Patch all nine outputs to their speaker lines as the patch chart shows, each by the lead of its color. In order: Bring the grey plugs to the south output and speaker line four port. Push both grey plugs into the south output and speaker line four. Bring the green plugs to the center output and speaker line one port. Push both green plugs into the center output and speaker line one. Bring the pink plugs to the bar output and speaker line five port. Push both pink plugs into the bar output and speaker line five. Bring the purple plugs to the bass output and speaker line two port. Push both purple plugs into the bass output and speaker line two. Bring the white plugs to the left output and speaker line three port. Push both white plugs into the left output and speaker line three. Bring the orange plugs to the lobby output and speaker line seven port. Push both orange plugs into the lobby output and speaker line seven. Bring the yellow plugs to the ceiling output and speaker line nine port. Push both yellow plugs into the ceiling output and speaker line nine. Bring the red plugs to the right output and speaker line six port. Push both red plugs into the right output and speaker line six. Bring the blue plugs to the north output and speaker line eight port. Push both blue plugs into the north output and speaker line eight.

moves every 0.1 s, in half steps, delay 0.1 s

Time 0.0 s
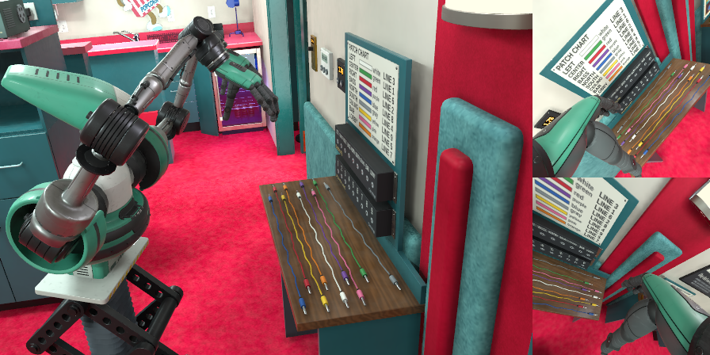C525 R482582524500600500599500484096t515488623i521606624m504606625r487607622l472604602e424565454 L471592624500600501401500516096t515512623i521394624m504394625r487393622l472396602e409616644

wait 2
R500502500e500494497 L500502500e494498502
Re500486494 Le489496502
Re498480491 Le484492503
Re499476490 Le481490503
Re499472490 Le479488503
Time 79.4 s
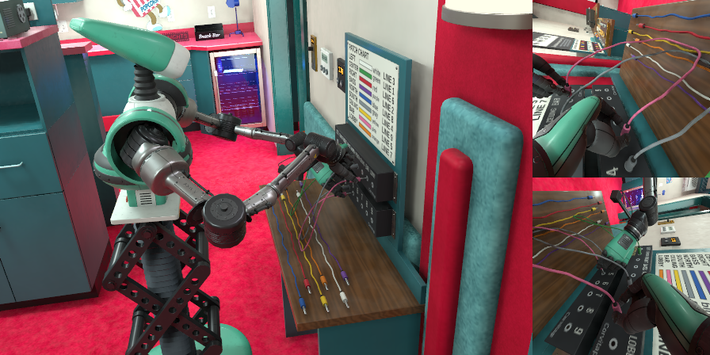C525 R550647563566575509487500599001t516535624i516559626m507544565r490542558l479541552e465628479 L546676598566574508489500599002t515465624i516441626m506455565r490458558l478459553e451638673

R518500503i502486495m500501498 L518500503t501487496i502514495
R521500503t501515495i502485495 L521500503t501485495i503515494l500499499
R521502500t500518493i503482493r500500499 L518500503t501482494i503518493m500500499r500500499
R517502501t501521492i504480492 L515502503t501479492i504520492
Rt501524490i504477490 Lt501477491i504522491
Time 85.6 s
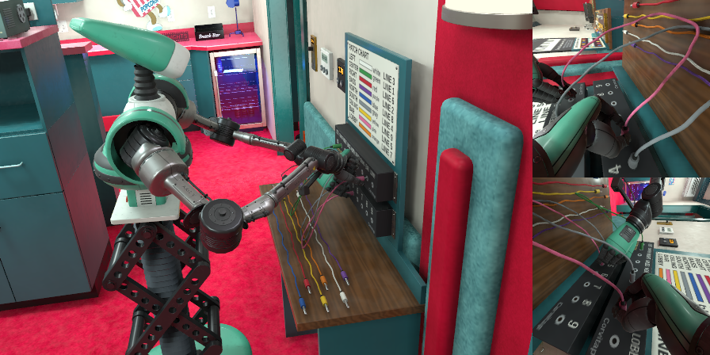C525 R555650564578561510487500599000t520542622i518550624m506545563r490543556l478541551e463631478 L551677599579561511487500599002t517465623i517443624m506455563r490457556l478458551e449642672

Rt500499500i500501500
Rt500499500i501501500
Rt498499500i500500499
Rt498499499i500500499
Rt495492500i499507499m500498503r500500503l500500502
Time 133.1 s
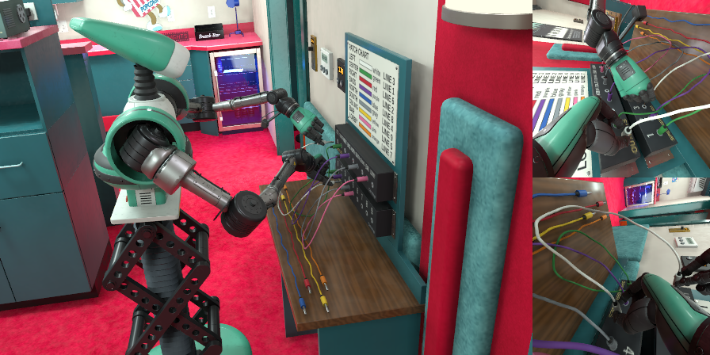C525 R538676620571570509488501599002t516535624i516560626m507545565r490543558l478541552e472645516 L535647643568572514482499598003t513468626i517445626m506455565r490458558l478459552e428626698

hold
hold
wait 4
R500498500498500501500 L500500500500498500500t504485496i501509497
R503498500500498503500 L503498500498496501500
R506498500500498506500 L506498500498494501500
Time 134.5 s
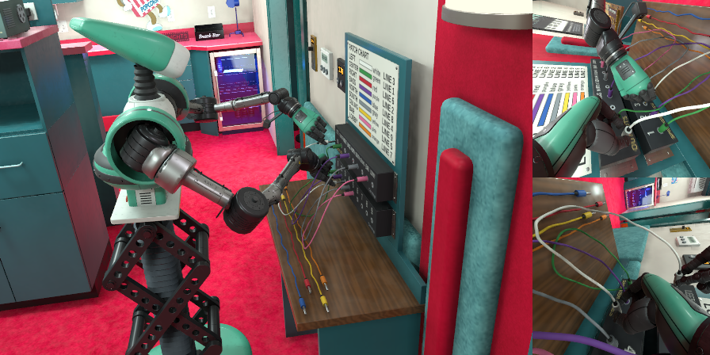C525 R540676620568573510485501599002t516535624i516560626m507545565r490543558l478541552e474642517 L537647643567573516477500597003t514468626i517445626m506455565r490458558l478459552e430627696

R508500501 L510500502
R504500502 L506500500
R501500502
L501498502
hold
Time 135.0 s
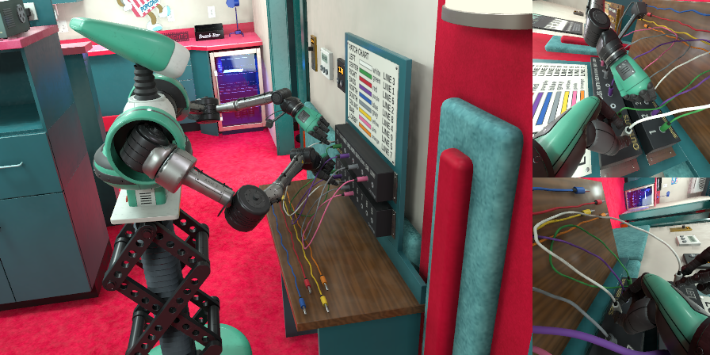C525 R542676620568573510485501599002t515535624i516560626m507545565r490543558l478541552e474642518 L539647643567573516477500597003t514468626i517445626m506455565r490458558l478459552e431627696

hold
hold
hold
L498500501
hold
hold
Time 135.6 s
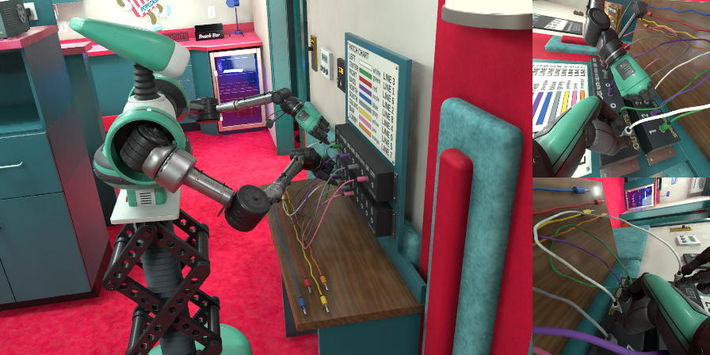C525 R542676620568573510485501599002t515535624i516560626m507545565r490543558l478541552e474642518 L539647643567573516477500597003t514468626i517445626m506455565r490458558l478459552e431627696

hold
R508500501t502511497i502489497 L506500500t504480494i501512496
R515500503t502513496i502487496m500500499l501501500 L511502501t505478493i502515495m500500499r500500499
R518500503r500500499l501501499 L517502501r500499498l501500499
R521500500t500514495i502485495m500500498 L518500503m500500498
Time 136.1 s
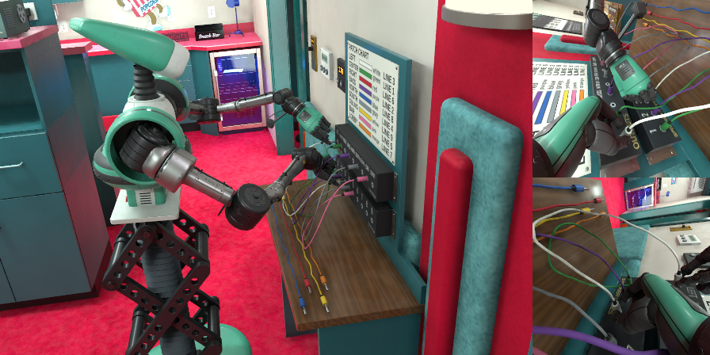C525 R543676620567573510485501599001t517536624i516559626m507545564r490543557l478541552e475641520 L541647643567573516477500597003t515468626i516445626m506455564r490458557l478459552e433628695

R521500500t499517494i503483494 L517500504t504475491i503518493
R520502501t499520492i504481492 L515502505t504472490i504521492
Rt500523491i504478491r500501499 Lt503469488i504523490
R508502501t500518493i502482493 Lt503475491i503519493
Rt499506498i499493498r499500500 Lt501493498i501507498
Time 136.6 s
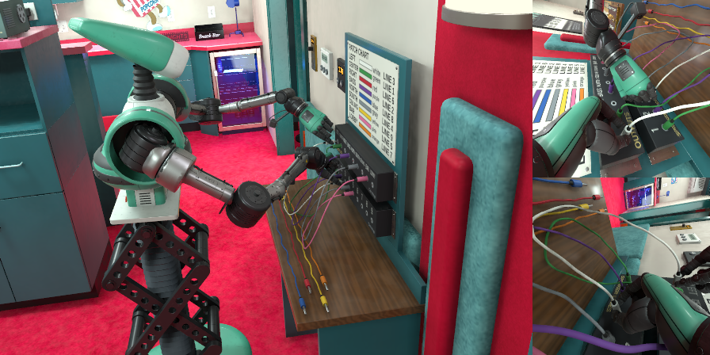C525 R545676620568573510485500599001t518536624i518558626m507545563r490543556l479542551e476641520 L542647643567573516477500597002t515466625i516443627m506455563r490457556l479459551e434628694

Rt499500500i499501500r500499500 Lt501503500i500501499
Rt499499500i499502500 Lt500504501i499501500
Rt499499500i499503500 Lt501503500i499500500
Rt500498500i499502500 Lt501503500i500499500
Rt500496500i499504500 Lt500505499i499496499m500500502r500501501l500501501
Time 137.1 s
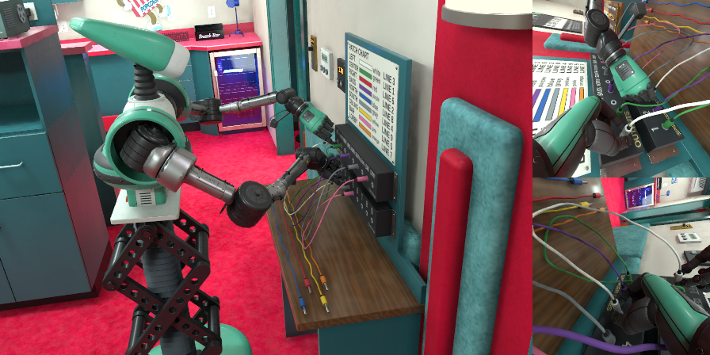C525 R547676620568573510485501599005t517533624i516562626m507545563r490542556l479542551e476640521 L543647644567573516477500597007t516470626i515441627m506455563r490457556l479459551e434628694

Lt500505499i499487499r500502504l500501504
Rm500500502r500499502l500499501 L500500500t499501499i499489497m500501504r500501504l500501503
Rt499499500m500499505r500500504l501498503 Lt500498500i500495498m500501507r500501503l501501506
Rm500499504r500499503l501498505 L499500498499500498500t500497500i500502499m500501504r500502504
R493502498501500492500i500499499m500499507r500499506l500500504 L494502500501504492500i500504501m500500502r500502504
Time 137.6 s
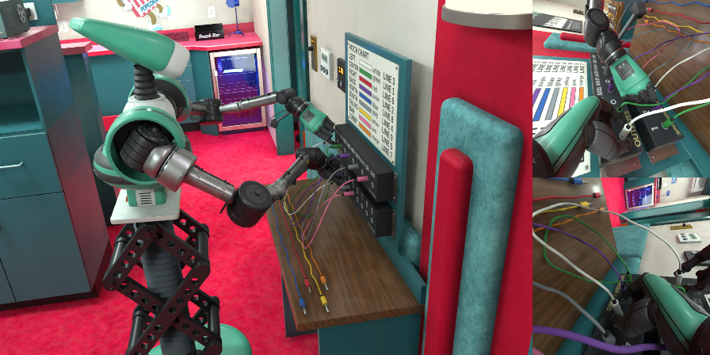C525 R547676621568573510485501599009t516530624i515565626m507544567r490542560l479540554e476640521 L543647644567572516477500597013t515472625i515432625m506457570r490459561l479461557e434628694

R487504498503502482500t499499500m499500504l500499502 L489504502504510483500m500500502l500500502
R483506499503502479500m499501504r500499505l500500502 L484504503504512478500r500500502
R483504499503502479500m500500502r500500502 L486504502503512479500
Rm500500502r500500502l500500502 L493504501502508487500m500500502r500499501
R497500500500500494500m500500502l500500502 Lm500500502r500499501
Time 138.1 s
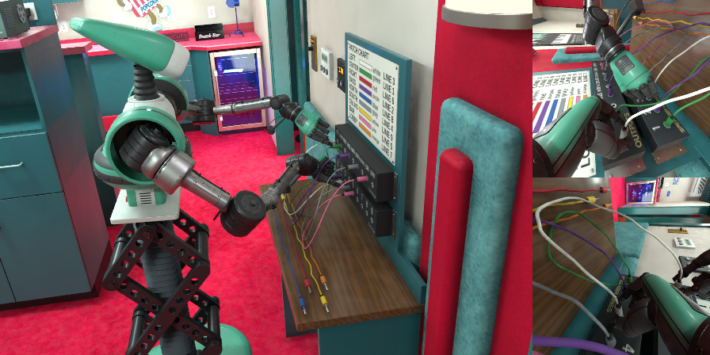C525 R543677620578561510487501599010t515529624i516565625m506543572r490540565l479539558e471646517 L541648644579561511486500599011t515471625i515435626m507457572r490460565l479461559e427629697

Rm500500502 Lm500500502
L500500500m500500502
Rt500502500i500499500 Lt500496500i501505500
Rt500504500i500496500 Lt500494500i501507500
Li501507500
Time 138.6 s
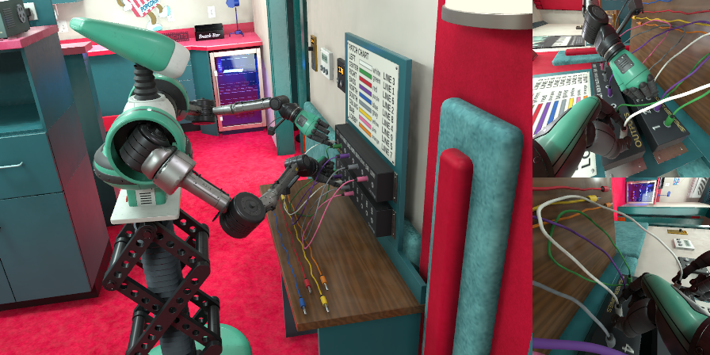C525 R544677620579561510487501599008t515531624i516564625m506543574r490540566l479539559e471646517 L541648644579560511486500599006t515468625i516438626m507457574r490460566l479461559e427628697

Rt500504500i500496500 Lt499494500i500506500
Rt499504500i500496500 Lt499494500i500502499
R500500500i500496500 Lt501489496i502513495m500500499r500500499
Rt500504499i501496499 Lt502480491i504523490m500500497r500500497l500500497
Rt502514495i503486495m500500498r500500498l500500498 Lt503472487i506531485
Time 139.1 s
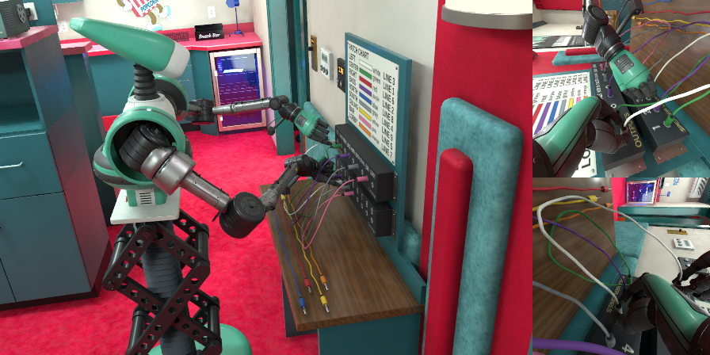C525 R543677620579561510487501599003t515534625i516560626m506543574r490540566l479539559e471646517 L541648644579560511486500599001t515464625i516441626m507457573r490460565l479461559e427629697

Rt503524490i504477490m500500497r500500497 Lm500500497r500500497l501500497
Rt503526488i504475488l501500497 Li506529486m500500497r500500497l501499498
Rt503526489i503473487m500500497r500500497 L500498500m500500497l501499498
R504500502m500500497r499500497l501501498 L506498500m500500497r500500497l500500498
R511498501m500500497l500501498 L511498501500502500500m500500497r500500497l500500498
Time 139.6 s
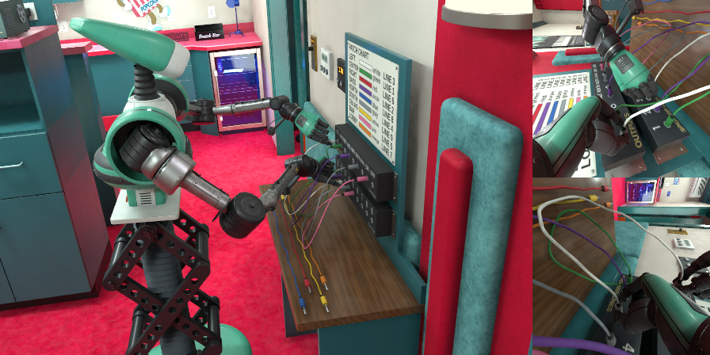C525 R544677620579561510487501599000t514536624i517558625m506544570r490540562l479540556e471646518 L541648644579561511486500599000t515464624i516442626m507456569r490460560l479460555e427629697

R518496500t505525489m500500497r500500497l500500498 L515498503
R523498499i505474488m500500497l500500498 L520500504m500500497r500499498l500499498
R526500499m500500497r500501497l500501498 L524500506
R527500498 L525500508t502473488m500500497r499499498l500499498
R530500498i505475488m500500497r500501498l500501498 L526500506
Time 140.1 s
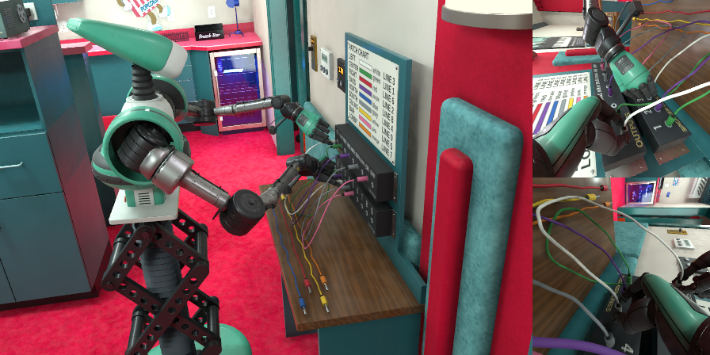C525 R545676620578561511486501599000t518536624i516558625m507544565r490541558l478541553e472645518 L542648644579561510488500599000t517464624i516442626m507456565r490459557l478459552e429629696

R533500498 L528500508
R533502498t500527488m500501498r500501498 L531502508m500499499r500498499
R527502498 L526500506
L518500506
hold
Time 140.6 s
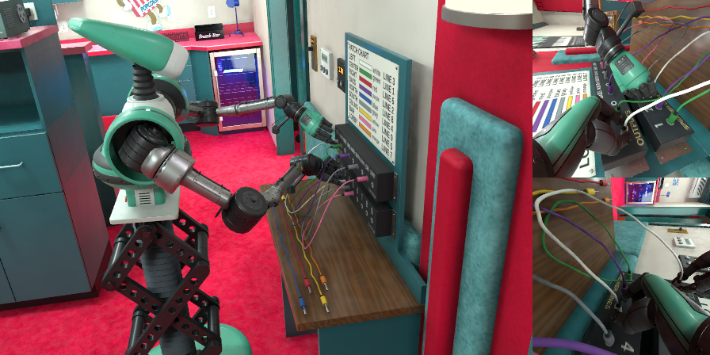C525 R547676621578561511486501599001t518535624i516557625m507545563r490542556l478541551e473644519 L545648644579561510488500599000t518464624i516442625m507455563r490457556l478459551e431630695

R511502498 L510500502
R504502499 L504500499
R502502499 L502500499
R500502497 L499500498
R503500497 L502500499
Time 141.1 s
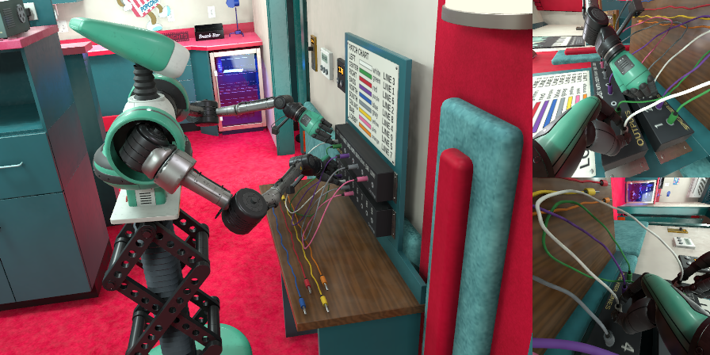C525 R547677621579561510487501599001t517535624i516557625m507545563r490542556l478541551e473645519 L544648644579561510487500599001t517465624i516443625m507455563r490457556l478459551e430629695

R507500499 L504500499
hold
hold
Rt502521492i504481492r500501500 Lt501479492i504522491
Rt500507498i501493498 Lt500493498i501508498
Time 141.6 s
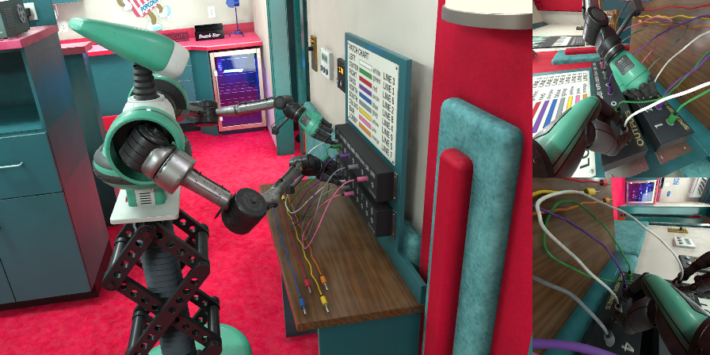C525 R547677621579561510487501599001t518535624i518557625m507545563r490542556l478541551e473645519 L544648644579561510487500599001t517465624i516443625m507455563r490457556l478459551e430630695

Rt500499500i499500500r500499500 Lt500501500i500499500
Rt499498500i496501500r500499500 Lt500501500i500499500
Rt500498500i499502500 L504500502t500501500i500498500
Rt500498500i499502500 Lt500501500i500498500
Rt499495500i498505499m500500502r500500501l500499501 Lt499505499i499495499m500500502r500501501l500501501
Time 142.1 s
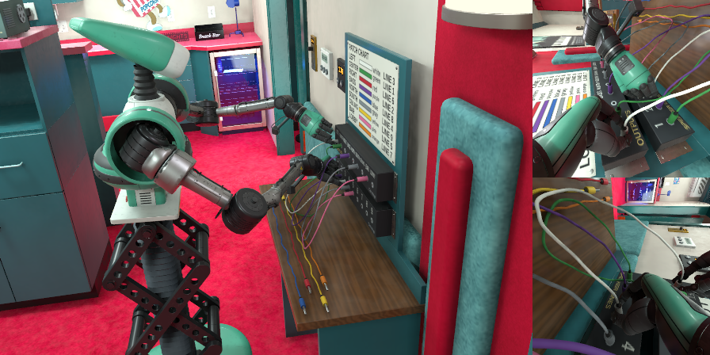C525 R548677621579561510487501599005t517533624i516561625m507545563r490542556l478541551e473645519 L545648644579561510487500599005t517468625i516440626m507455563r490457556l478459551e430630695

Ri498506499r500498503l501498503 Lt499506500i499493499m500502504r500501502l501502503
Rt498496500i499504500m500499507r500499506l500498505 Lt498504500i499495500m499501507r500502506l500502505
Rm500499504r500499504l500499503 Lm499500504r500501504
Rm500497505r500500503l500500502 Lm500500503r500503504
Rm500499504r500500502l501500502 Lm500500502r500502503l501500502
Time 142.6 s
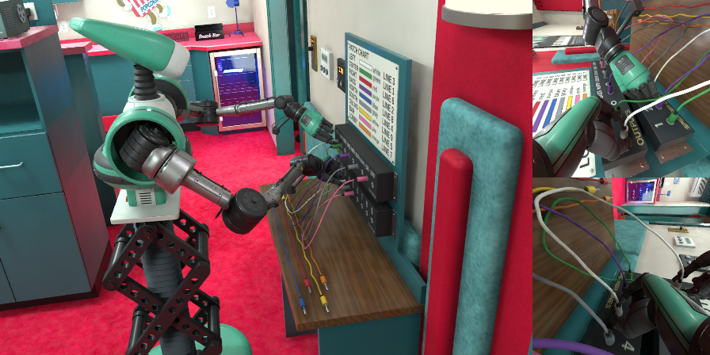C525 R548677621579561510487501599012t516528624i515566625m507543569r491540562l478539555e473645519 L545648644579561510487500599013t515473625i515433626m506456569r490459561l478461556e430630695

Lr500501503
R496496498r500500502 L496496498m500500502r500500502l501500502
R492490499m499501502r500500502l500500502 L490490498m500500502r500500502l500500502
R482480497 L480482496m500500502r500500502
R472470495r500500502l500500502 L468474493m500500502r500499501l500500502e483478517
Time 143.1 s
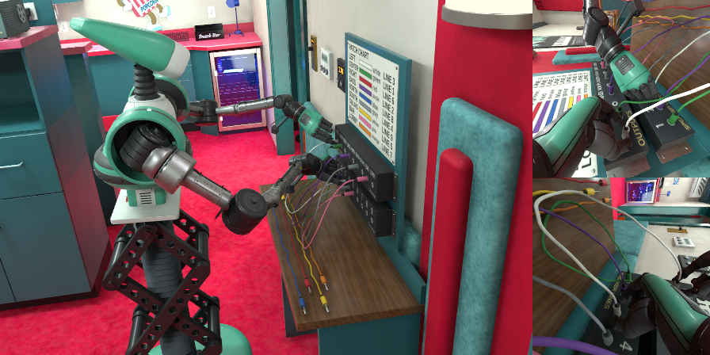C525 R546675620579561510487501599012t515527624i515566625m506543573r491540565l479539558e472645518 L543646643579561510487500599013t515473625i515433626m507457572r490461565l478461559e429629696

R458456494m500501501 L450468485m500500502r500499501
R444444493 L435466480
R430436492 L429474476498494501500m500499501
R421432489m500500501 L435486482498488501500
R425434483500502500500 L449500493500480503500
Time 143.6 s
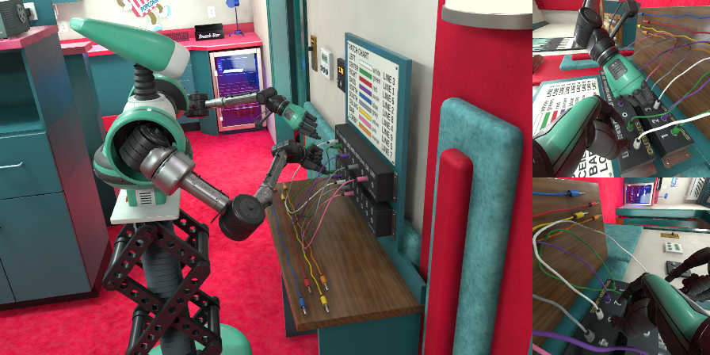C525 R530660618579561510487500599012t515527624i515566625m506544574r491540566l479539559e470646512 L527639639578561514483500598013t515473625i515434626m507457574r490460566l479461560e419621702

R435440474500506503500e499494477 L466510506498474504500
R453456458500514503500 L482518516497468503500
R473474438500520503500 L490522522497464503500
R495492420501528504500 L491524523497462505500
R511502406501534504500 L491522523497462505500
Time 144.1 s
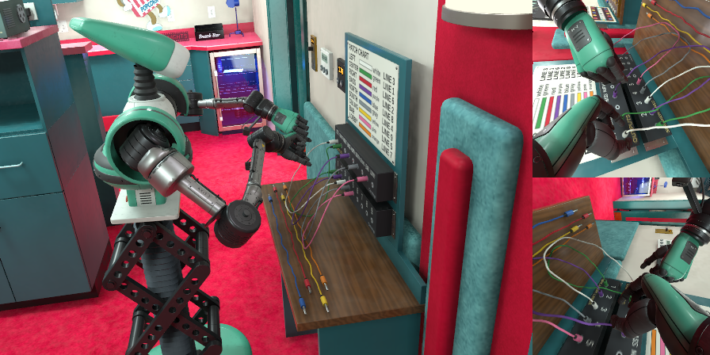C525 R520650604578562500501499600012t515527624i515566625m506543574r491540566l479539559e467646503 L521644644569564534455501589013t515473625i515434626m507456574r490460566l479461560e415622703

R517508398501538504500 L493524522498462504500
R519510396501538504500 L493524522498462504500
R520512395500538506500 L491524523498462504500
R520512395500538506500 L492524525498462504500
R522510397501538504500 L492526525498464504500
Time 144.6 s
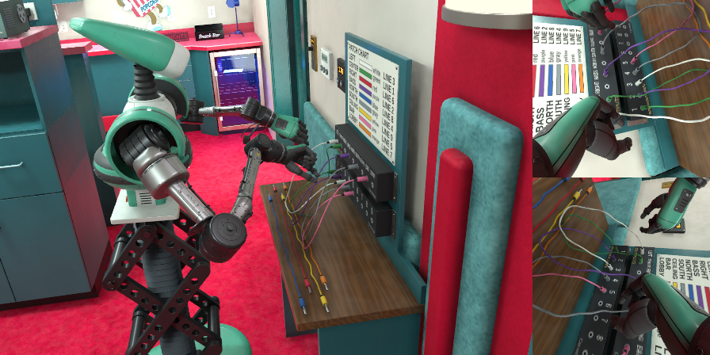C525 R524653576571566475534499594012t515527624i515566625m506543574r491540566l479539559e459646489 L518650651552567554427502568013t515473625i515434626m507456574r490460566l479461560e417630700

R522510397500538503500 L491526523498464504500
R522510394500538503500 L490528525498462504500
R520510395501538504500 L485532529500464503500
R520512398501538504500e477478461 L476542537500466503500
R517514401501538504500 L464554544500466503500
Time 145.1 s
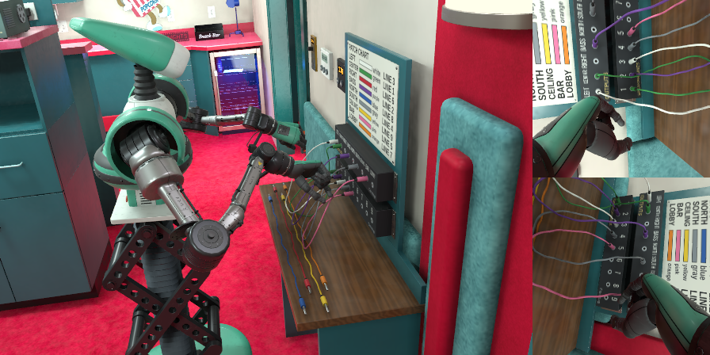C525 R529656547556569454564499577012t515527624i515566625m506543574r491540566l479539559e451642477 L514659659530569566409501540013t515473625i515434626m507456574r490460566l479461560e417636696

R508524411500536503500 L452564549501468502500
R493538424500536503500 L445570553500470500500
R474554443500536503500 L442572555500470500500
R462568459498536501500 L445574556500470500500
R451580471497534500500 L457572548501472502500
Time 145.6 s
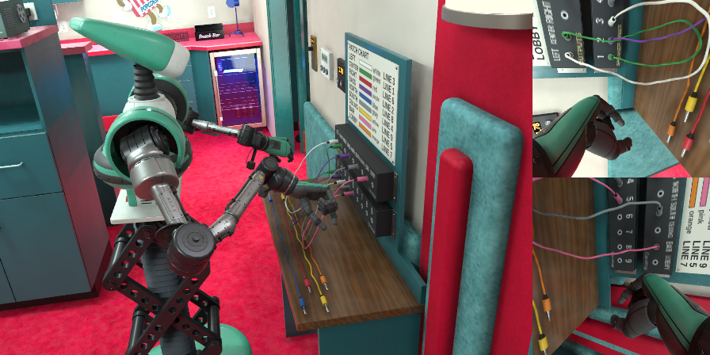C525 R525668528536570439586501552012t515527624i515566625m506543574r491540566l479539559e443642472 L499677674510569571401501513013t515473625i515434626m507456574r490460566l479461560e406636698

R449586478500534500500 L473568536501474502500e492516491
R462584483500532500500 L497566521501476502500
R478578490498530501500 L518562511500478500500
R500572500498526501500 L528554502500482500500
R518564508500522500500 L531544497500486500500
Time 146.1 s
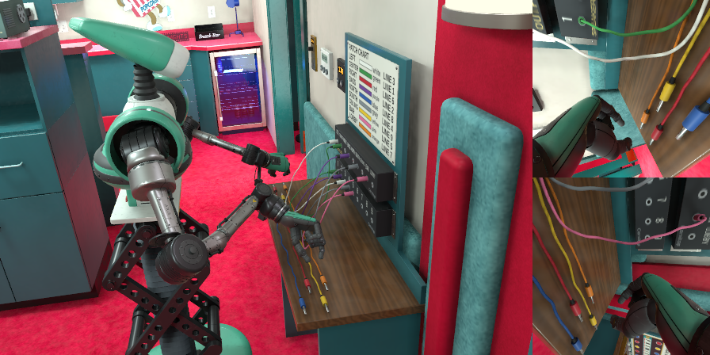C525 R516689524517570431597501525012t515527624i515566625m506543574r491540566l479539559e438652479 L498694680494569572400501492013t515473625i515434626m507456574r490460566l479461560e409645691

R528552511500518500500 L524530495500490500500
R529542512500514500500e522520541 L516518497500494500500
R522530510500508500500
R514518507500506500500 L502502499
R505508503
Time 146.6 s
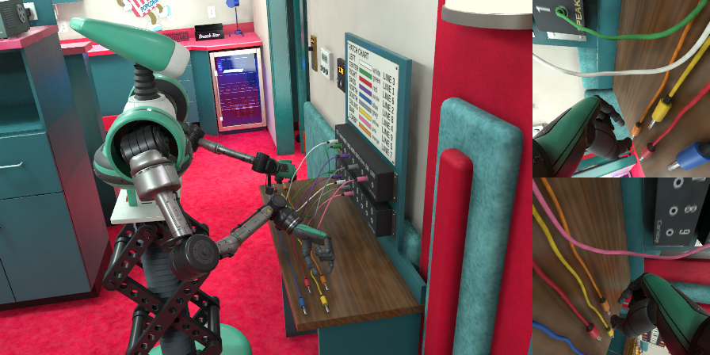C525 R522700526509570429599502513012t515527624i515566625m506543574r491540566l479539559e443657489 L502699679490569572401500486013t515473625i515434626m507456574r490460566l479461560e412650687

hold
hold
R503506500500498497500 L501506502
R504516502500496497500 L504512502500502500500
R503524503500496500500 L506518500
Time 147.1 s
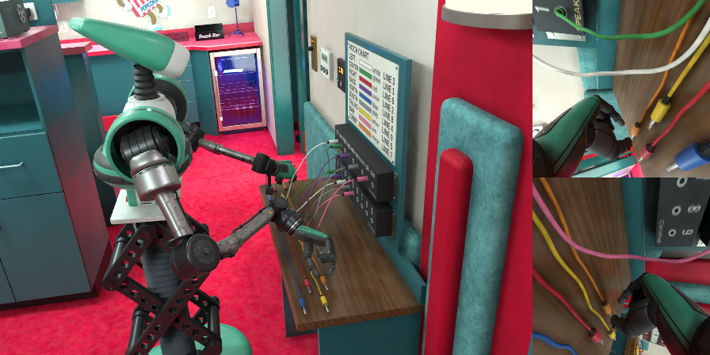C525 R523702527510570429599500514012t515527624i515566625m506543574r491540566l479539559e442657489 L502701679491569572401500487013t515473625i515434626m507456574r490460566l479461560e412650687

R501526502 L504520502
R499522498 L501520502
R496516498 L500518500
R494508500 L497514500
R496506498 L496508498
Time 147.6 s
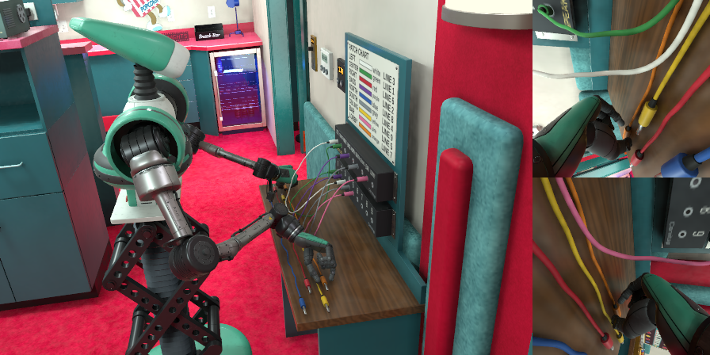C525 R522706527511570429599501515011t513529624i515566625m506543574r491540566l479539559e442658490 L503706680491569572401501487013t515472625i515434626m507456574r490460566l479461560e412651685

R497504497 L495504497
Rt503498501
L496504498
Rt503500501i500498500 L497504500t501497500i501505499
Rt502503501i500495500 Lt501495500i501507500
hold
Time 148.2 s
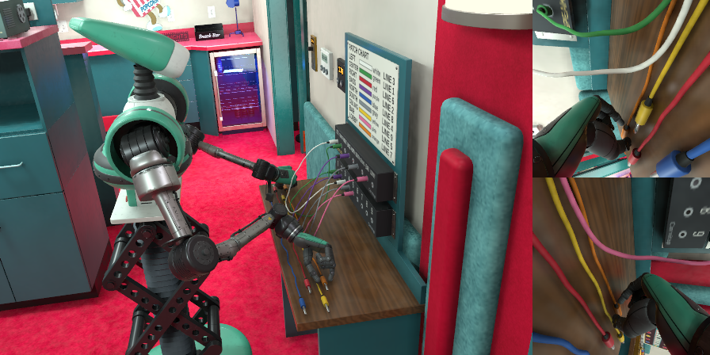C525 R522706527511570429599501515009t513530624i515565625m506543574r491540566l479539559e442658490 L502706679492569572401501487012t514471624i515433626m507456574r490460566l479461560e412651685

Rt502504500i501495500 Lt501495500i501507500
Rt502506500i500495500 Lt500495500i501509499
Ri500495500 Li501510499
Rt503506500i501494500 Lt500495500i501510499
Rt502503499i500497499 Lt501498499i501507498
